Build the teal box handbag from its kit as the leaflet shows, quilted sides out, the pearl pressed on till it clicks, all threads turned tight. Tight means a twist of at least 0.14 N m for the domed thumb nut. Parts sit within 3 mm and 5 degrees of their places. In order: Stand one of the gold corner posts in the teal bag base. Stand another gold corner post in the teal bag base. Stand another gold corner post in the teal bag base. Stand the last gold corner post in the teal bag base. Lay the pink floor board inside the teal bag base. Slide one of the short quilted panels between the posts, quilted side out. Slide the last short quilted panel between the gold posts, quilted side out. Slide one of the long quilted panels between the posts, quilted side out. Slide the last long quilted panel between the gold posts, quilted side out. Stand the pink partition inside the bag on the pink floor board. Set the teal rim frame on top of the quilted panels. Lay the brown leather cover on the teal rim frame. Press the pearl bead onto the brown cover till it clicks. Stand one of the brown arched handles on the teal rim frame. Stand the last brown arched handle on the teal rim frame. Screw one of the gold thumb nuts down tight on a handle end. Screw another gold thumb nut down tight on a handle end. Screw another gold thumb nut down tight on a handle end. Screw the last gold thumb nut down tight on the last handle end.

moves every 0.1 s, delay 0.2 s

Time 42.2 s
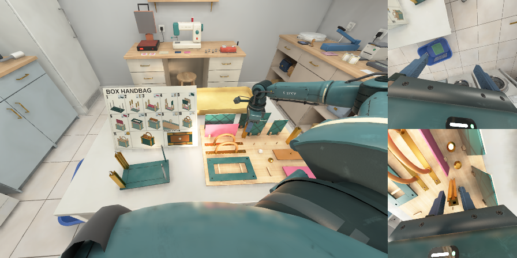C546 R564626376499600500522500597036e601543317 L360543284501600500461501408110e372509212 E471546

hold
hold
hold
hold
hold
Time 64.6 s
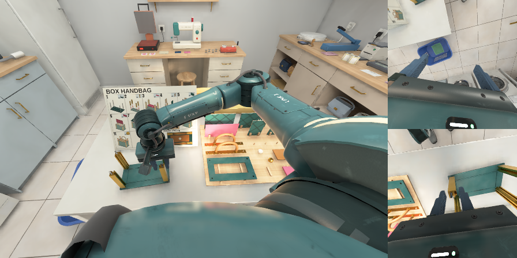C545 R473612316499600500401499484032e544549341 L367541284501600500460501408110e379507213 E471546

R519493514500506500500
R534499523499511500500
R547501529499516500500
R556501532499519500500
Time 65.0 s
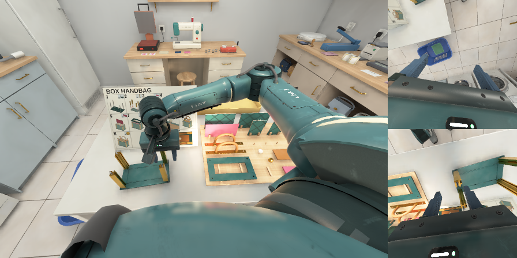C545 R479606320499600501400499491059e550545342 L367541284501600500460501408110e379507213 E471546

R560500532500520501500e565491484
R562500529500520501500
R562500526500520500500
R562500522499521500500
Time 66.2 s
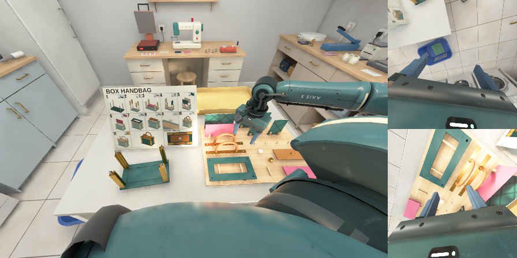C545 R557606345496600500430497571066e617537304 L367541284501600501460501408110e379507213 E471546

R564500488499521500500e516495449
R564501484499520500500
R565504480499520500500
R564512476499520500500
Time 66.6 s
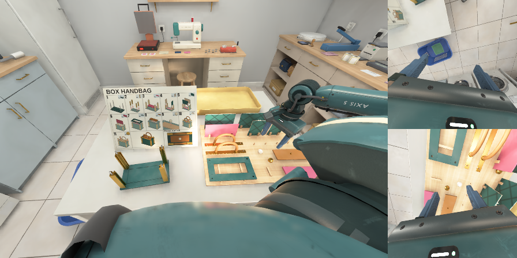C546 R574608342495600500451498587066e619536283 L360543284501600501461501408110e372509212 E471546

R563522473498520500500e501496463
R556533474498518500500e500501474
R547540476499515500500e500505483
R532541483500510499500
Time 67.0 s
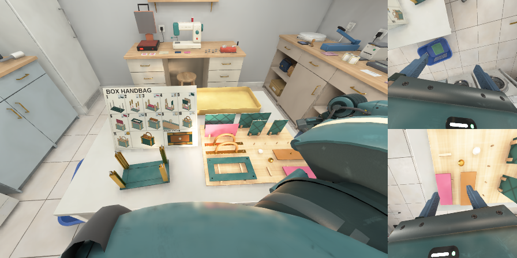C545 R611613330494600499482500598066e628530264 L367541284501600500460501408110e379507213 E471546

R519537489500506499500
R507524496
R502512499
R500505500
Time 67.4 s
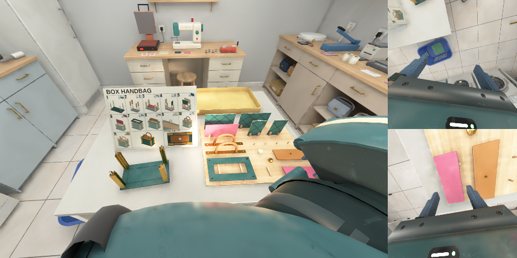C546 R616632324494600499495500600066e621535261 L360543284501600501461501408110e372509212 E471546

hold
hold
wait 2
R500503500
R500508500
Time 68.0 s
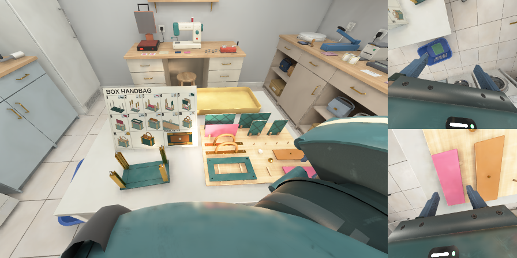C546 R616634324495600500495500600066e622536263 L360543284501600500461501408110e372509212 E471546

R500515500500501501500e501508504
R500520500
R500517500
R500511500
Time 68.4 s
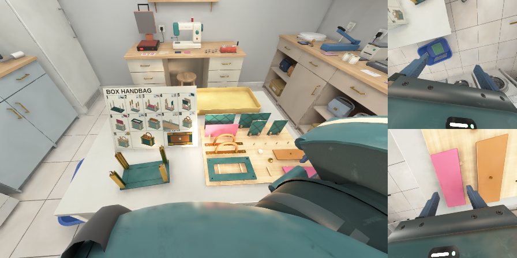C546 R616637324494600499496500600066e622537264 L360543284501600500461501408110e372509212 E471546

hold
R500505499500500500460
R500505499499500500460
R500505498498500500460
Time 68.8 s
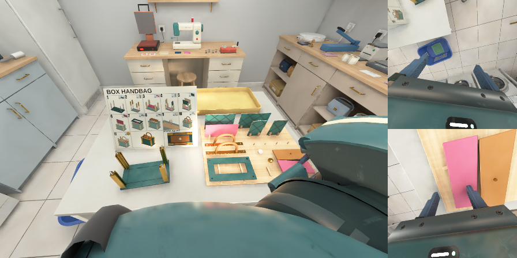C546 R617641325494600501496499600066e622539266 L360544284501600501461501408110e373509212 E471546

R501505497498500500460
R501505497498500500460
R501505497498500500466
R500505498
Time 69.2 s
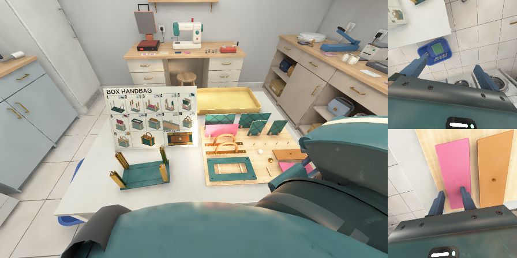C546 R617641325494600502496498600034e622539266 L360544284501600501461501408110e373509212 E471546

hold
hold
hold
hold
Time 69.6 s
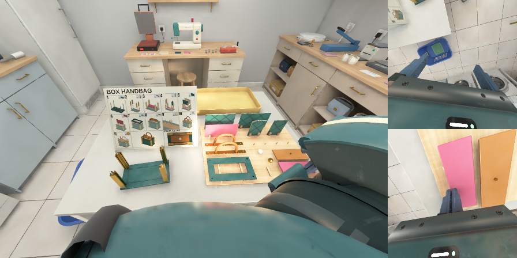C546 R617641325493600501496499600000e622539266 L360543284501600501461501408110e373509212 E471546

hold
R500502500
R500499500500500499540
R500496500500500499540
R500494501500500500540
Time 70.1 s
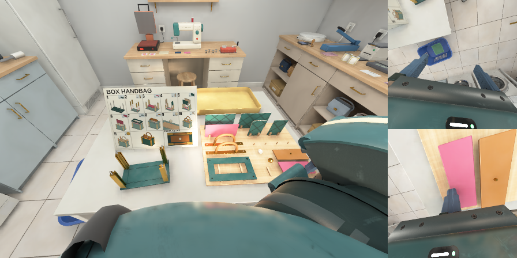C546 R617641324493600500496500600000e622539266 L360543284501600500461501408110e372509212 E471546

R499494505500499500540
R497495509500499500540
R496496512499499500538
R496496512
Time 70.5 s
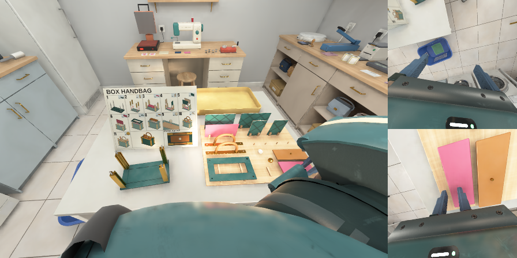C546 R616639326494600500495500600029e622538266 L360543284501600501461501408110e372509212 E471546

R497497509
R498498505
hold
hold
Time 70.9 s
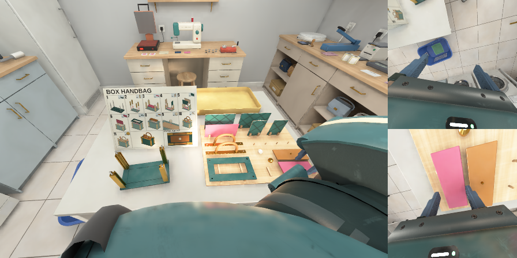C546 R615637330494600499495500600063e622538269 L360543284501600500461501408110e372509212 E471546

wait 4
R500501500
R500502500
R500504501501500501500
R500505500e500504499
R500506500e500504500
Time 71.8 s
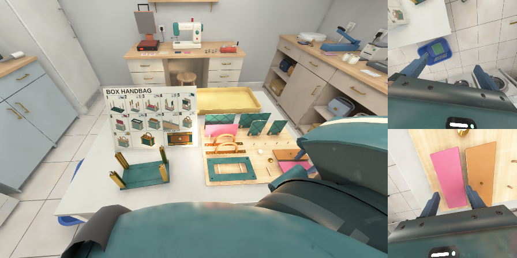C546 R614638330494600499495500600063e622538270 L360543284501600500461501408110e372509212 E471546

R500505500e500502501
R500505501e499502502
R500505500
R500506500
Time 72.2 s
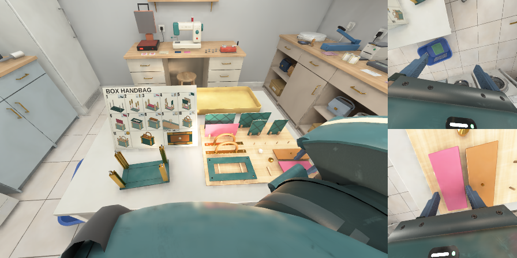C545 R621637330493600500495499600063e628537270 L367540284501600500460501408110e379507213 E471546

R500506500
R500500501
hold
hold
